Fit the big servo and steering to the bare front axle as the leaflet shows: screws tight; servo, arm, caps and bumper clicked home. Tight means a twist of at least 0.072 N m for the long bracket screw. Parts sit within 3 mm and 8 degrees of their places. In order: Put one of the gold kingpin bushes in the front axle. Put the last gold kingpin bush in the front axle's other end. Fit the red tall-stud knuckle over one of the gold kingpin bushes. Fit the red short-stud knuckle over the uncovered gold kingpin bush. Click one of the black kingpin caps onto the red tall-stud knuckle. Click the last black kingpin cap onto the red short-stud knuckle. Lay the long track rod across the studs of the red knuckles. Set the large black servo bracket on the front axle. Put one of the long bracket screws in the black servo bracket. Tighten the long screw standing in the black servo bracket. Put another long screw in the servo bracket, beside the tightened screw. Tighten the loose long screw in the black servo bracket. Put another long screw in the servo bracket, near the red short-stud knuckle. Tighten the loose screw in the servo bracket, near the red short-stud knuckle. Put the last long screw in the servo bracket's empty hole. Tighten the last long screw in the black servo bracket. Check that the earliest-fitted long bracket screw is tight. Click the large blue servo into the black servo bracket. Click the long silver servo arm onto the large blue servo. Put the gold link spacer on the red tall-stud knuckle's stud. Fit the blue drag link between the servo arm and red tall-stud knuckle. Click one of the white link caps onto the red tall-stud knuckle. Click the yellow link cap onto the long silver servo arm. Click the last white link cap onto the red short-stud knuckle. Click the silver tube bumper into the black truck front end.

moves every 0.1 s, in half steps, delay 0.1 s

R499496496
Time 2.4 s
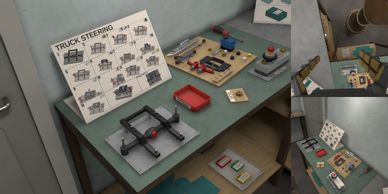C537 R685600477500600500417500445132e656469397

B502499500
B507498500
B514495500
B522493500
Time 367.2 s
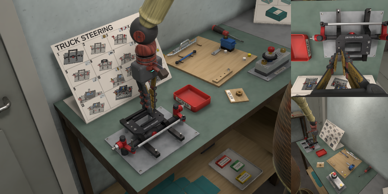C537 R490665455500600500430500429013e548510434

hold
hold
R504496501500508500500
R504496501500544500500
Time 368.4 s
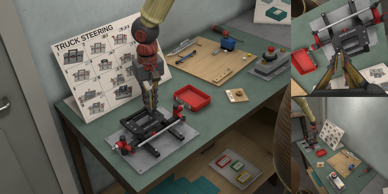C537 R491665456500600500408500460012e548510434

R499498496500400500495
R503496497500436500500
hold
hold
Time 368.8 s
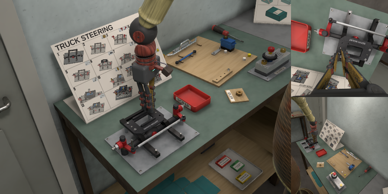C537 R490665455500600500445500417013e548511434

R506496498500508500500
R506496500500544500500
R507496502500582500500
R507496502500602500497
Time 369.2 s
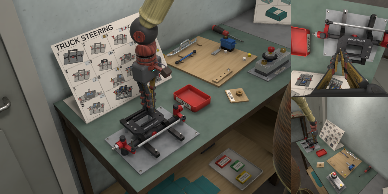C537 R490665455500600500428500430008e548510434

R507496502500600500504
R506496500500564500500
R502496499500518500500
R499496498500460500500
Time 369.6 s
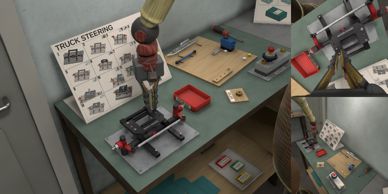C537 R491665456500600500402500479007e548510434

R497496497500416500500
R498496494498396501500
R499496496498400501500
R501496497501436502500
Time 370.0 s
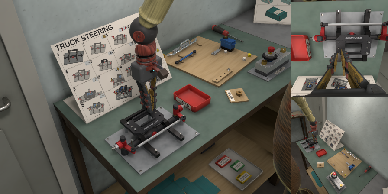C537 R490665455500600500430500429012e548511434

R504496499501474502500
hold
hold
R502496499500502500495
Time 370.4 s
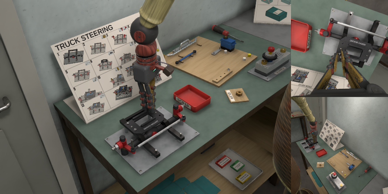C537 R490665455500600500445500416012e548510434

hold
hold
R503498501500508500500
R504498501500544500500
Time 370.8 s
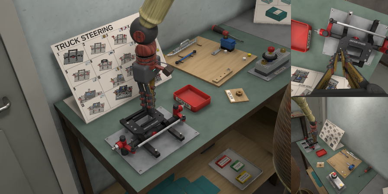C537 R490665455500600500444500417010e548510434

R507496502500582500500
R507496502500602500500
R509496501500600500505
R506496500500564500500
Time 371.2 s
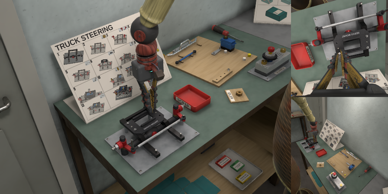C537 R491665456500600500408500461008e548510434

R504496499500518500500
R501496497500460500500
R499496496500416500500
R497496497500396500500
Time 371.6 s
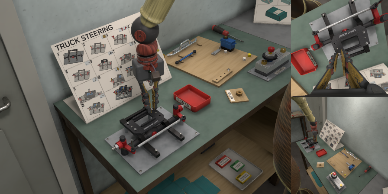C537 R491665455500600500413500451013e548510434

R499496496500400500495
R501498497501436502500
hold
R504496499500498500500
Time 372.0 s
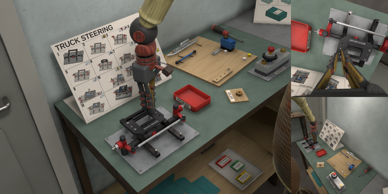C537 R490665455500600500445500417013e548510434

R504496499500508500500
R503496501500544500500
R505496503500582500500
R508496504500602500497
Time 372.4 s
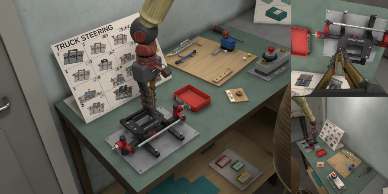C537 R490665455500600500429500430008e548510434

R507496502500600500504
R504496501500564500500
R503496501500518500500
R499496498500460500500
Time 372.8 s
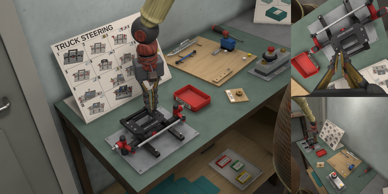C537 R491665456500600500402500479008e548510434

R499498496501416502500
R499498496501396502500
R501496496500400500495
R501496497500436500500
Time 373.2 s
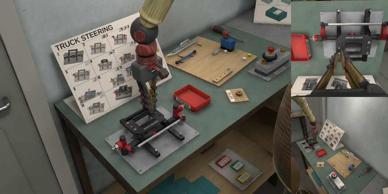C537 R490665455500600500430500429012e548510434

hold
hold
R504496499500508500500
R504496501500544500500
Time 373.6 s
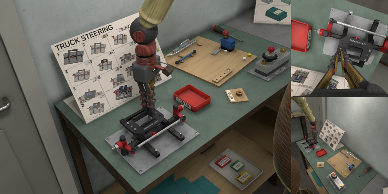C537 R490665455500600500444500417008e548511434

R507496502500582500500
R507496502500602500500
R509496501500600500505
R506496500500564500500
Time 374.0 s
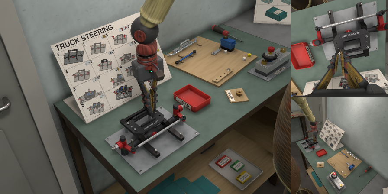C537 R491665456500600500408500461008e548510434

R504496499500518500500
R499496498500460500500
R497496497500416500500
R499496496500396500500
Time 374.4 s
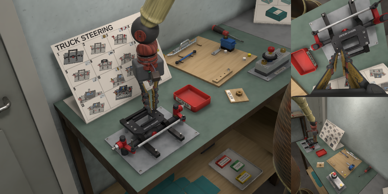C537 R491665455500600500413500451013e548510434

R501496496500400500495
R501496497500436500500
hold
hold
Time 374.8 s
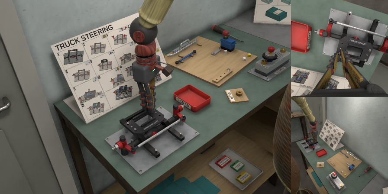C537 R490665455500600500445500417013e548511434

R504496499501508502500
R504496501501544502500
R507496502500582500500
R507496502500602500497
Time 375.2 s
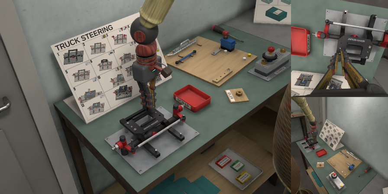C537 R490665455500600500429500430008e548510434

R507496502500600500504
R506496500500564500500
R504496499500518500500
R499496498500460500500
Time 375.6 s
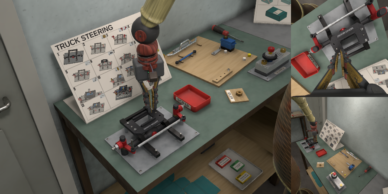C537 R491665456500600500402500479008e549510434

R497496497500416500500
R499496496500396500500
R501496496500400500495
R501496497500436500500
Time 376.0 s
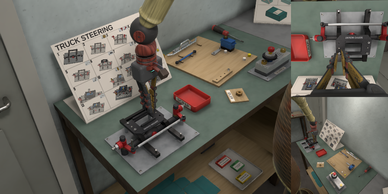C537 R490665455500600500430500428012e548510434

hold
hold
R504498499500508500500
R504498501500544500500
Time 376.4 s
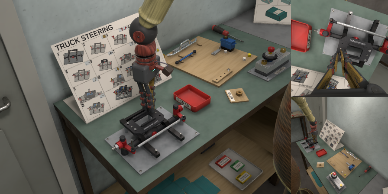C537 R490665455500600500444500417009e548511434

R507496502500582500500
R507496502501602502500
R507496502501600502505
R506496500500566500500
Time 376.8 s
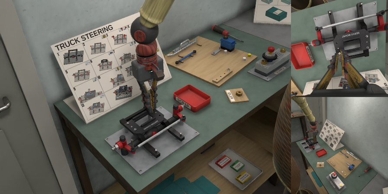C537 R491665456500600500408500461008e548510434

R504496499500518500500
R499496498500460500500
R497496497500416500500
R499496496500396500500
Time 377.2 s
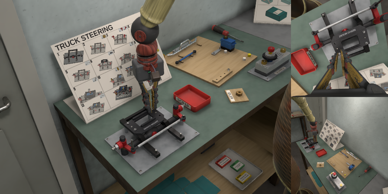C537 R491665455500600500408500460013e548510434

R501496496500400500500
R501496497500436500500
R502496499500474500500
hold
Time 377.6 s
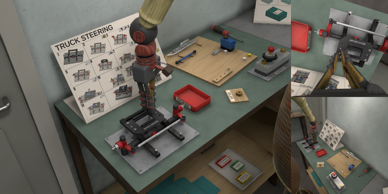C537 R490665455500600500445500417013e548510433

hold
R504498499500502500495
hold
R502496499
R502496499501508502500
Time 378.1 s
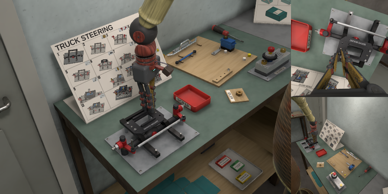C537 R490665455500600500445500416010e548511434

R503496501501544502500
R505496503500582500500
R506496505500602500497
R507496502500600500504
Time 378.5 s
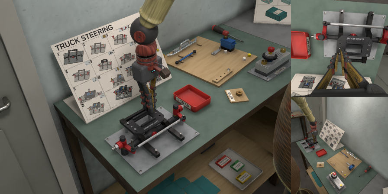C537 R491665455500600500417500444008e548511434

R505496503501566502500
R503496501501518502500
R499496498500460500500
R499496496500416500500
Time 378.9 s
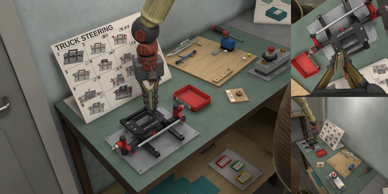C537 R491665456500600500402500478012e549510434

R498496494500396500500
R501496496500400500495
R501496497500436500500
hold
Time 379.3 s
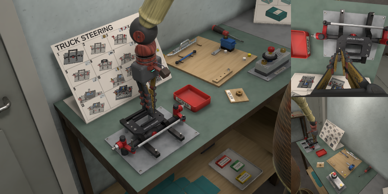C537 R490665455500600500436500423012e548511434

hold
R504496499500508500500
R504496501500544500500
R507496502500582500500
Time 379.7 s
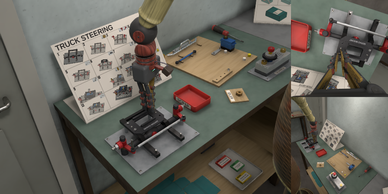C537 R490665455500600500443500418009e548511434

R507496502501602502500
R509496501500600500505
R506496500500564500500
R504496499500518500500
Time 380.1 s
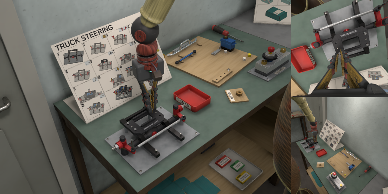C537 R491665456500600500403500476008e549510434

R499496498500460500500
R499496496500416500500
R498496494500396500500
R499496496500400500495
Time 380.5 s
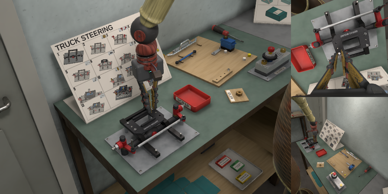C537 R491665456500600500413500452013e548510434

R499496498500436500500
hold
hold
R504498499501508502500
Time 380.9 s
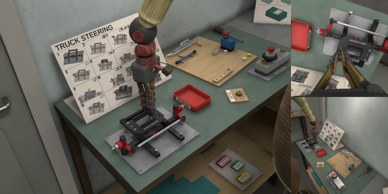C537 R490665455500600500445500417013e548511434

R506498500501544502500
R507496502500582500500
R507496502500602500497
R509496501500600500504
